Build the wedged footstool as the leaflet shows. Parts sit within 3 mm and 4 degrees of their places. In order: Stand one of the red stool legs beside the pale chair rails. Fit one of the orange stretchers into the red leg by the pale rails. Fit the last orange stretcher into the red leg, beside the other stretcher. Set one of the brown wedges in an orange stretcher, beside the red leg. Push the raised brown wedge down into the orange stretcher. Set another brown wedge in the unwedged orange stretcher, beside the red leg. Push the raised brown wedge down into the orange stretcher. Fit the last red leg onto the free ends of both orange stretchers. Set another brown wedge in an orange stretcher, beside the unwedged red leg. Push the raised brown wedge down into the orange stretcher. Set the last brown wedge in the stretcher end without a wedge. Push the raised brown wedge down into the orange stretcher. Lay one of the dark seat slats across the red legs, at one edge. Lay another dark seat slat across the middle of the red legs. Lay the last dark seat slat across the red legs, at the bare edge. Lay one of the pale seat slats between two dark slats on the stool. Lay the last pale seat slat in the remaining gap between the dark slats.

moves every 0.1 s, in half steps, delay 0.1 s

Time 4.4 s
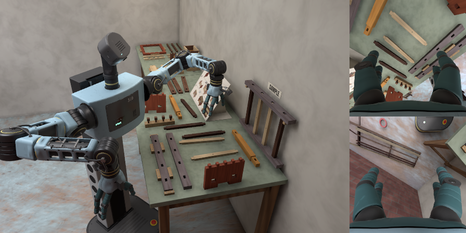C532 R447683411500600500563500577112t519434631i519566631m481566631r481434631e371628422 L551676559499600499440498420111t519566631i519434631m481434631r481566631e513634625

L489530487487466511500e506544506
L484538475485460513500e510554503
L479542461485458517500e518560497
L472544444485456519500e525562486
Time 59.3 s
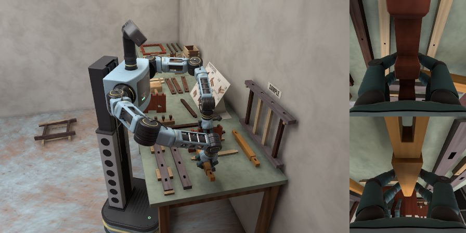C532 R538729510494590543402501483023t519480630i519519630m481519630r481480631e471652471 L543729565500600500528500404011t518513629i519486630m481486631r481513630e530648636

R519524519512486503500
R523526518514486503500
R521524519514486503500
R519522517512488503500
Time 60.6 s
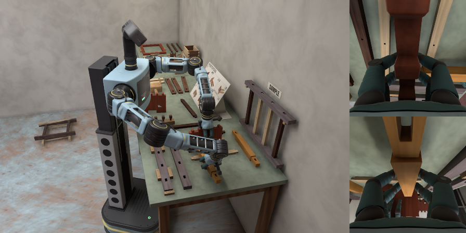C532 R542735519486585550404501473023t518480630i519519630m481519630r481480630e480659479 L544729565500600500528500404011t519513629i519486630m481486630r481513630e530648636

R488500551502498500500
R489502539 L498504502
R493510521510500501500 L500504500504500502500
R496522504518500505500 L500504496508500503500
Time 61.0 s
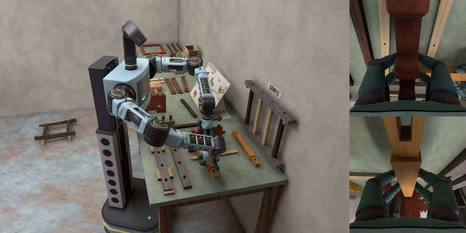C532 R541736525486585551404501472023t518480630i519519630m481519630r481480630e480659479 L544729565500600500528501404011t519513629i519486630m481486630r481513630e530648636

R500530494525500506500 L501504492514500503500
R501532490525500506500 L501502488514500503500
L501504490516500505500
R498514498510500501500 L501504492514500505500
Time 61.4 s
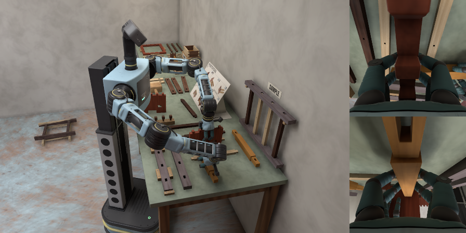C532 R541740523483577561404501472023t518480630i519519630m481519630r481480630e481665482 L544728563498600508528508404011t519513629i519486630m481486630r481513630e529649630

R498504502
hold
Rt500525489i500460474m500460473r500542472
hold
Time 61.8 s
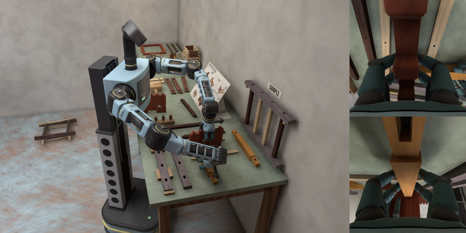C532 R541741524483576563404502472023t518480630i519519630m481519630r481480631e481666483 L544728563496599512528513405011t519513629i519486630m481486630r481513630e528649627

hold
R498502502t500519492i500468482m500467481r500534481 L498500502t500481491i500532480m500533479r500469481
Rt500507498i500488496m500488496r500513496 L498498502t500493497i500512495m500512495r500488495
Rt500499500i500501500m500501500r500499500 L498496504t500501500i500499500m500499500r500501500
R498496502t500497500i500503500m500503500r500497500 L500490502t500503500i500497500m500497500r500503500
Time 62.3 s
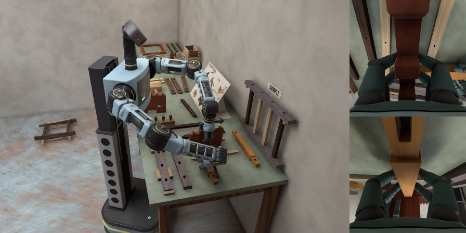C532 R541741524483576563404502472027t518478631i519521630m481521630r481478631e481667483 L544728563496599512528513405015t519515630i519484630m481484631r481515630e528649627

R496480502t500495500i500505500m500505500r500496500 L500470498t500504500i500495500m500495500r500504500
R496458502t500485500i500515501m500515501r500485500 L500444494t500514501i500487500m500486500r500514500
R500428494t500487500 L501406490t500512501m500488500
R501404484t500492500i500510501m500510501r500490500e492450478 L501374488r500509500
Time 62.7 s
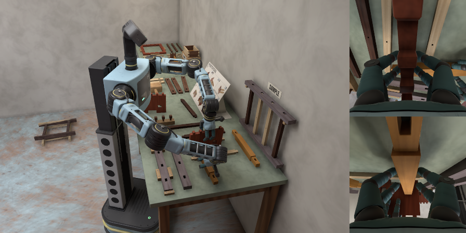C532 R541736524484576563404502472050t518466631i519532631m481532631r481467631e480664481 L545722562496599512528513405035t519526631i519475631m481474631r481525631e528646627

R504382468r500497500 L503354488m500497500
R501368460 L501350490
R482362465 L500370494
R458362477 L498398496
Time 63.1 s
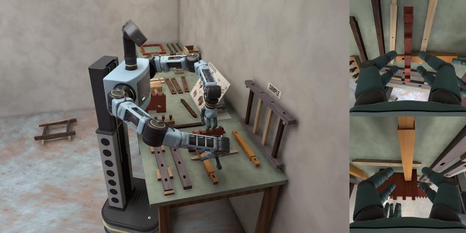C532 R542718518484576563404502473055t518464631i519536631m481536631r481464631e477655476 L545700560496599512528512405041t519529631i519471631m481471631r481529631e527636627

R437372490 L498436500
R428386501
R434408507
R448432508
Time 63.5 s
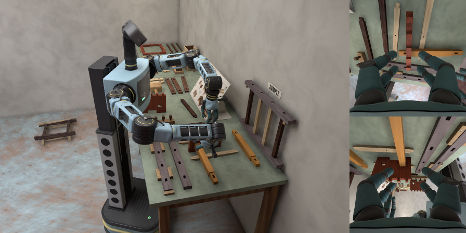C532 R532699517484576563404503473055t518464631i519536631m481536631r481464631e466647468 L545692559496599512528513405042t519529631i519471631m481471631r481529631e526633627

R468458506
hold
hold
hold
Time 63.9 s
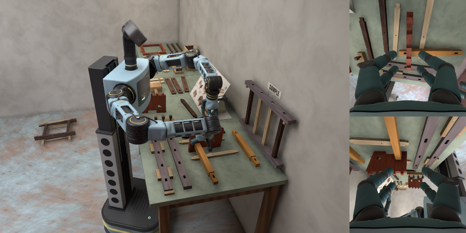C532 R529694517484576563404502472055t518464631i519536631m481536631r481464631e463645466 L545692559496599512528513405042t519529631i519471631m481471631r481529631e526633627

hold
hold
B500500506
B500500516
B501500529
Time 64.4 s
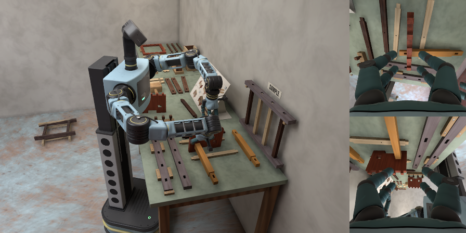C532 R530694519482576563405502470055t518464631i519536631m481536631r481464631e465645467 L546692561496599512530513405042t519529631i519471631m481471631r481529631e525633628

R498498504498500500500 B501500540
B501500550
B501499559
B502499567
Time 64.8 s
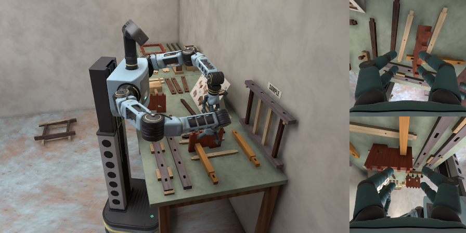C532 R539694533474576559409502458055t518464631i519536631m481536631r481464631e482645473 L549692578494599511543513410042t519529631i519471631m481471631r481529631e520633641

B502500574
B502500578
B502500581
B502499581
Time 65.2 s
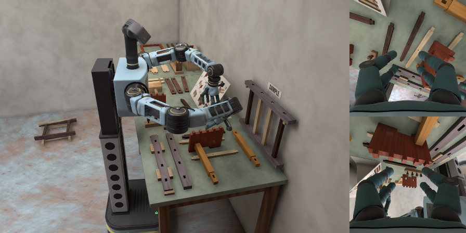C532 R550694559461576552421502438055t518464631i519536631m481536631r481464631e508645487 L550692604492599510562513422042t519529631i519471631m481471631r481529631e507633660

B502499580
B501500577
B501500572
B501500566
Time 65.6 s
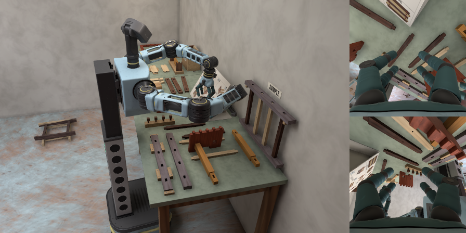C532 R554694586451576542437502422055t518464631i519536631m481536631r481464631e529645507 L544692630490599508577513438042t519529631i519471631m481471631r481529631e490633675

B502499558
B502500548
B501500537
B500500526
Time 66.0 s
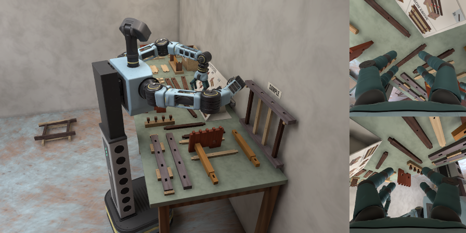C532 R554694604445576534449502414055t518464631i519536631m481536631r481464631e541645522 L537692646489599506586513450042t519529631i519471631m481471631r481529631e477633682

B500500515
hold
hold
hold
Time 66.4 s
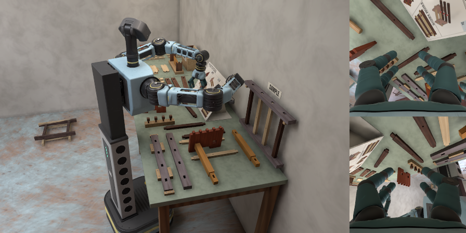C532 R553694607444576533451502413055t518464631i519536631m481536631r481464631e542645525 L535692649489599506587513452042t519529631i519471631m481471631r481529631e475633683

R513506485498508498500t500503500i500495499m500495499r500505499 B500500500
R530516466494516496500t500513498i500480496m500480496r500520496
R556530438489528493500t500505500i500493499m500493499r500507499
R578542414485538491500t500514497i500480495m500480495r500520495
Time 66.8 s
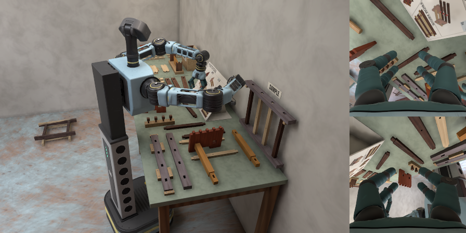C532 R557696603448578534446500416035t518473630i519524629m481524629r481476629e541646522 L536692649489599506587513452042t519529631i519471631m481471631r481529631e475633683

R595550397483548487500t500495501i500508502m500508502r500492502
R604554386481552487500
R608556382479554485500t500492502
R608558380479554485500
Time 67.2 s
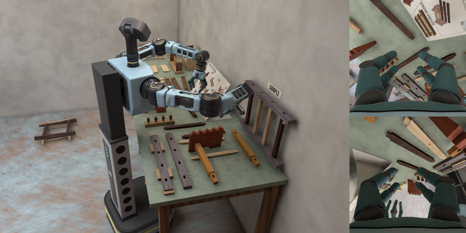C532 R573704587462584539426497433045t518469631i519530631m481530631r481470631e538648514 L536692649489599506587513452042t519529631i519471631m481471631r481529631e475633683

R610558380479556485500e488506479
R610560380479556485500e493508488
R608560382479554485500e500506498
R602564389479552485500
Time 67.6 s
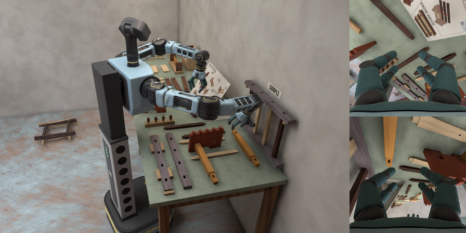C532 R593715566481591538408497461048t518468631i519532631m481532631r481468631e536649512 L536692649489599506587513452042t519529631i519471631m481471631r481529631e475633683

R584576408483542487500
R563586431487532489500
R537586459491520493500
R519576479
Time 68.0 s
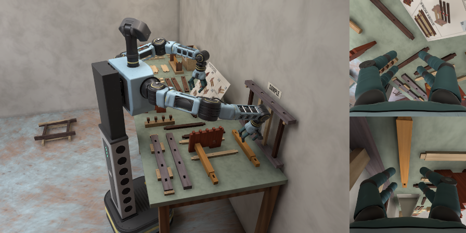C532 R603726556491593535403499476048t518468631i519532631m481532631r481468631e538653514 L536692649489599506587513452042t519529631i519471631m481471631r481529631e475633684

R505552492
R500528498
hold
hold
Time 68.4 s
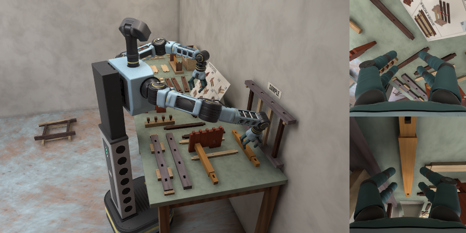C532 R604733555492594534402500478048t518468631i519532631m481532631r481468631e538655516 L536692649489599506587513452042t519529631i519471631m481471631r481529631e475633684

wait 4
R498496504
hold
hold
hold
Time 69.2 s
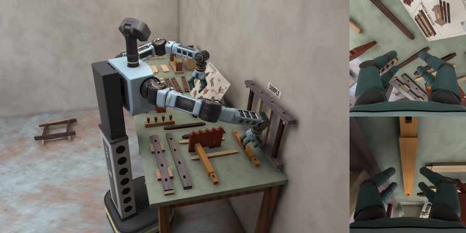C532 R604733555493594534402500478048t518468631i519532631m481532631r481468631e539655517 L536692649489599506587513452042t519529631i519471631m481471631r481529631e475633683

R496498500
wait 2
R496518500
R496540500
R494556500
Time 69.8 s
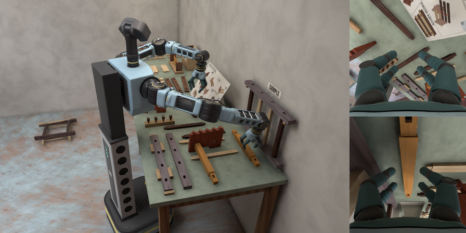C532 R604735555493594534402500478048t518468631i519532631m481532631r481468631e539656518 L536692649489599506587513452042t519529631i519471631m481471631r481529631e475633683

R494558498
R494542500
R496524498498502498500
hold
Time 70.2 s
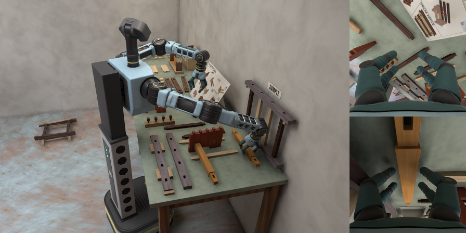C532 R604743555492594534402500478048t518468631i519532631m481532631r481468631e540660520 L536692649489599506587513452042t519529631i519471631m481471631r481529631e475633683

hold
hold
R496498500500500500500
Rt500506500i500494500m500494500r500506500
Rt500512500i500488500m500488500r500512500
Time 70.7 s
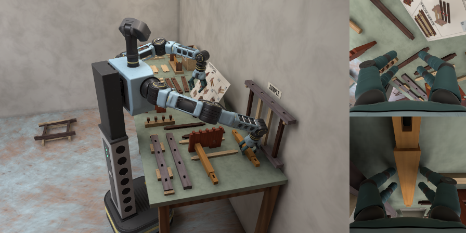C532 R604744555493594533402500479042t518471631i519529631m481529631r481471631e540660520 L536692649489599506587513452042t519529631i519471631m481471631r481529631e475633683

Rt500512500i500488500m500488500r500512500
Rt500504499i500494499m500494499r500506499
Rt500513495i500480493m500481493r500519493
Rt500523489i500466482m500466482r500534482
R498492502t500530485i500458473m500458473r500542473
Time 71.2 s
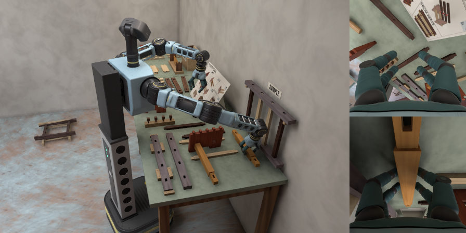C532 R604744555493594533402500479023t518480630i519520631m481520630r481480630e540660520 L536692649489599506587513452042t519529631i519471631m481471631r481529631e475633683

R496472502r500541474
R496444500t500528486
R490404501
R480370499
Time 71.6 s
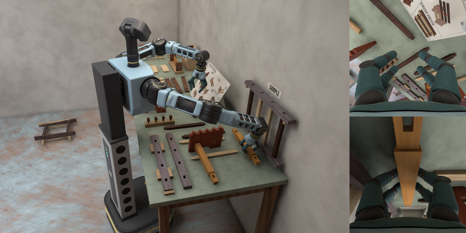C532 R604738555493594533402500479023t518481630i519520630m481520630r481481630e539657517 L536692649489599506587513452042t519529631i519471631m481471631r481529631e475633684

R462348499
R444338496
R433342495
R429352495
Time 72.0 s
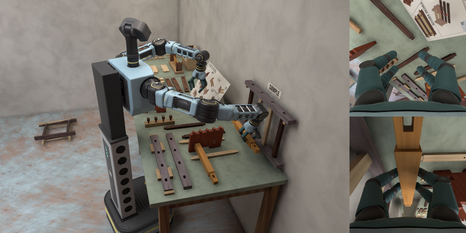C532 R596712555494594533402501479023t518481630i519520630m481520630r481481630e532649505 L536692649489599506587513452042t519529631i519471631m481471631r481529631e475633684

R438378496
R452406497
R468442498
R482468499
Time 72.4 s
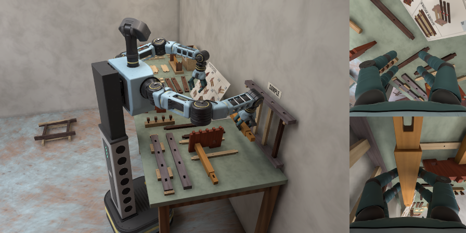C532 R590698554494594533402501479023t518481630i519520630m481520630r481481630e526647499 L536692649489599506587513452042t519529631i519471631m481471631r481529631e475633683

hold
hold
hold
hold
B500500497
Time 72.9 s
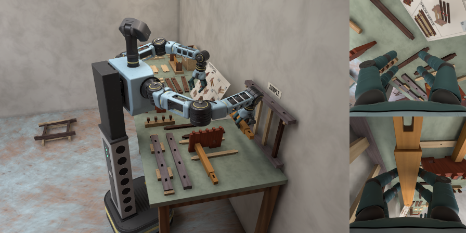C532 R589697554493594533402500479023t518481630i519520630m481520630r481481630e526647498 L536692649489599506587513452042t519529631i519471631m481471631r481529631e475633683

B499498487
B498496472
B497495457
B496494445
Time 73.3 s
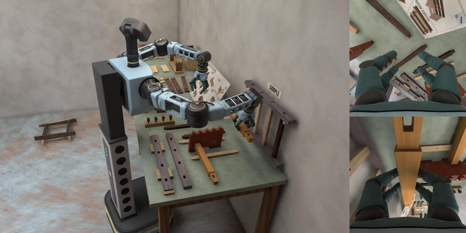C532 R585697538496594533401500488023t518481630i519520630m481520630r481481630e519647490 L541692638489599507582513444042t519529631i519471631m481471631r481529631e481633679

B496492435
B495491428
B495491424
B495491424
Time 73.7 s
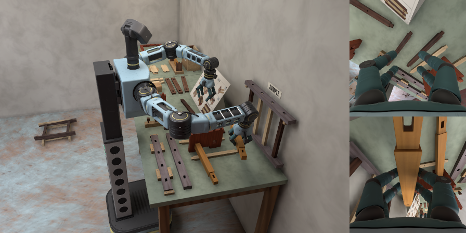C532 R571697503503594534400500509023t518481630i519520630m481520630r481481630e497647471 L548692609491599509569513428042t519529631i519471631m481471631r481529631e498633663

B495491427
B495491434
Rt500527487i500458473 B496493443
B497495454
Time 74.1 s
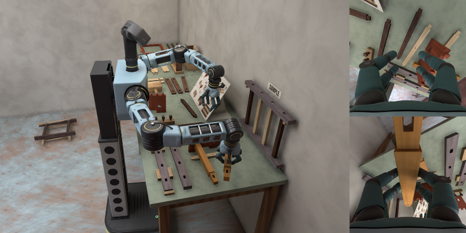C532 R555697477509594533403500525023t518481630i519520630m481520630r481481630e473647457 L550692586493599511556513418042t519529631i519471631m481471631r481529631e511633645

B498496468
B499498483
hold
hold
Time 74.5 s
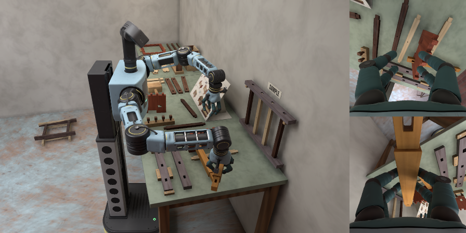C532 R547697469511594532405500531023t518481630i519520630m481520630r481481630e465647453 L550692578493599511551513415042t519529631i519471631m481471631r481529631e515633639

hold
hold
hold
R509508513500494500500 L491500485500508500500t500502500i500498500m500498500r500502500
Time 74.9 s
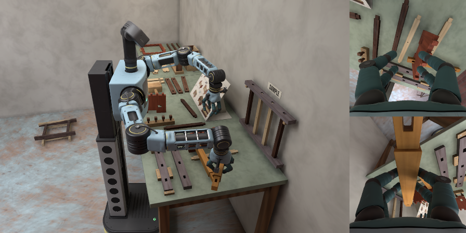C532 R548697469511594532405500531023t518481630i519520630m481520630r481481630e465647453 L550692578493599511551513415042t519529631i519471631m481471631r481529631e515633639

R524520530500486500500 L484504465498516498500
R546538553500474502500 L474512440498530498500
R563552570500464502500 L468522422496536498500
R576566583500456504500 L469542424496536498500
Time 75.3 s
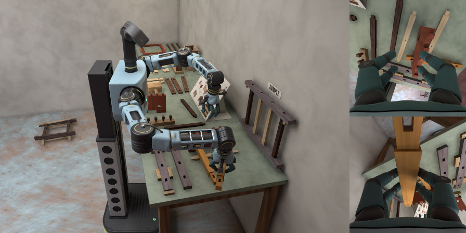C532 R553702475506594533402499521023t518481630i519520630m481520630r481481630e473647456 L547693571495599511540512409045t519530631i519469631m481470631r481530631e515634633

R583572592500452502500 L474560440498528498500
R583572594500452502500 L484566465498518498500
R577566593500456502500 L489560485
R564554578500464502500 L494540496
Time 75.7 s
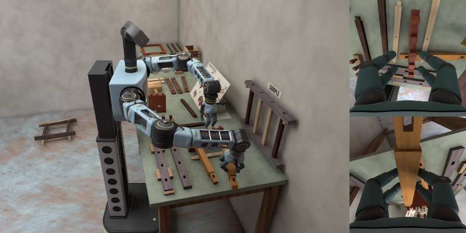C532 R566713488495594533400497496023t518481630i519520630m481520630r481481630e492649468 L544703563497599510529511405045t519531631i519469631m481469631r481530630e515639627

R546540559500472500500
R527524536
hold
hold
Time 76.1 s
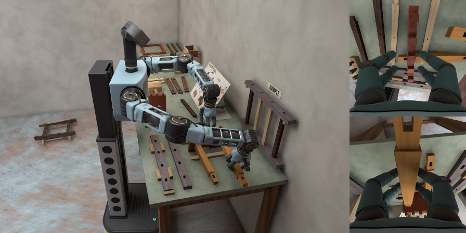C532 R572719495491594533401496484023t518481630i519520630m481520630r481481630e501653477 L544705562497599510528510405045t519531631i519469631m481469631r481530630e515640627

L496500502
hold
hold
hold
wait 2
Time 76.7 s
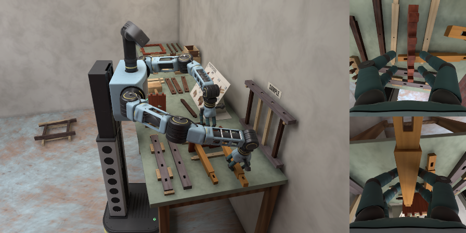C532 R573719496491594532401496483023t518481630i519520630m481520630r481481630e501653477 L544706562497599510528510405045t519531631i519469631m481469631r481530630e515640627

R494496500
hold
hold
R496496502
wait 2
L498516502
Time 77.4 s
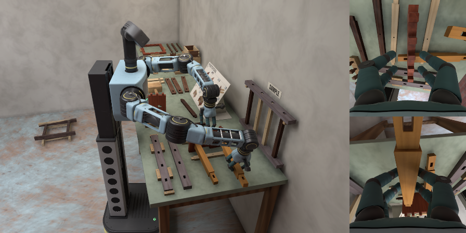C532 R572719495491594532401496483023t518481630i519520630m481520630r481481630e501653477 L544706562497599510528510405045t519531631i519469631m481469631r481530630e515640627

L498536502
L498560504502500500500
L498574504
Rt500526488i500458472m500458472 L498584504
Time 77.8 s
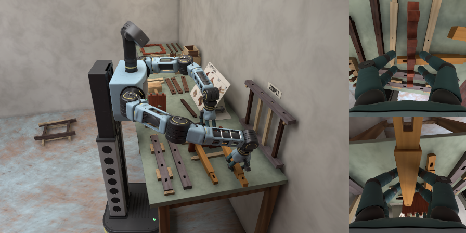C532 R572719495491594532401496483023t518481630i519520630m481520630r481481630e501653477 L544713562497599511528511405045t519531631i519469631m481469631r481530630e515644626

L498584504502500500500
L498576502
L498562502
L498540502
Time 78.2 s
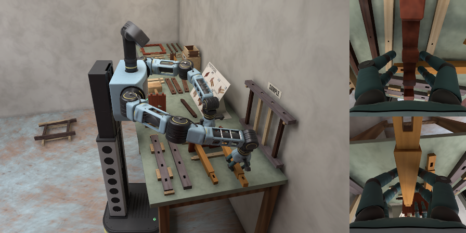C532 R572719495491594532401496483023t518481630i519520630m481520630r481481630e501653477 L544725563496599512528512405045t519531631i519469631m481469631r481530630e515650624

hold
hold
hold
hold
